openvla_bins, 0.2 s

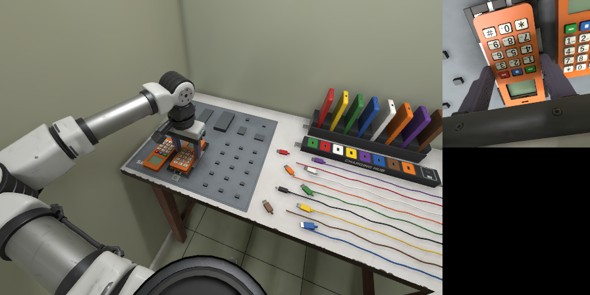R -105 10 641, -1 65 76, -92 -30 24, 58. Base. Camera 514, 0 -68 -74

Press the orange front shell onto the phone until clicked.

128 130 128 127 129 127 110 128 128 128
